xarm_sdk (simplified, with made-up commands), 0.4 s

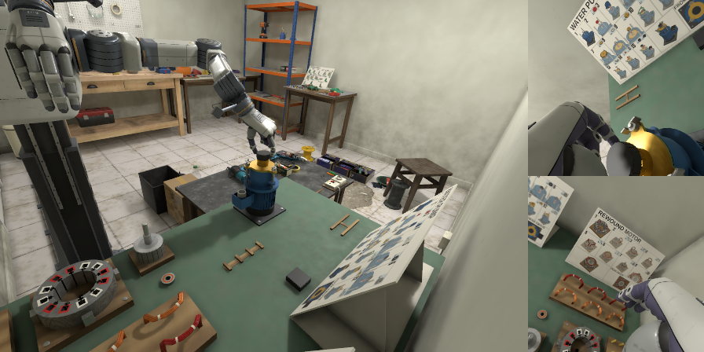R 440 115 430, 0 0 -100, 100 0 0, 96, tips 15 -12 123, 21 106 124, 4 106 125, -13 107 122, -28 104 102. L 443 571 230, -12 23 -96, -88 -48 0, 25, tips 15 -19 124, 15 -74 125, 6 -45 63, -10 -42 56, -22 -41 51. Base. Camera 1022 130 537, -69 54 -48, 59 81 6
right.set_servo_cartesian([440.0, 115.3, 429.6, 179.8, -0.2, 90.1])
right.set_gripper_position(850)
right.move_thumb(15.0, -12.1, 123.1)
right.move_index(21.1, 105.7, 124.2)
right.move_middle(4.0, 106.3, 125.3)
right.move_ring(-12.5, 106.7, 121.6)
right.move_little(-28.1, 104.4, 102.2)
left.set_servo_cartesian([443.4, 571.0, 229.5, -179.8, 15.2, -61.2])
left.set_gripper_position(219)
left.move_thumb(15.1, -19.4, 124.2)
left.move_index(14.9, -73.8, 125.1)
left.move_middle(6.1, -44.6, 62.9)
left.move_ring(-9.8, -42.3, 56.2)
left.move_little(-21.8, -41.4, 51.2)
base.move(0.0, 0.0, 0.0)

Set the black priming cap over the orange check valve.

right.move_ring(-12.6, 106.7, 121.6)
left.set_servo_cartesian([443.2, 570.8, 221.4, -179.7, 15.2, -61.3])
left.set_gripper_position(66)
left.move_thumb(16.1, -38.7, 119.9)
left.move_index(17.3, -54.9, 120.7)
left.move_middle(6.0, -44.6, 62.8)
left.move_ring(-9.9, -42.4, 55.9)
left.move_little(-21.3, -40.8, 51.3)
base.move(0.1, 0.0, 0.0)
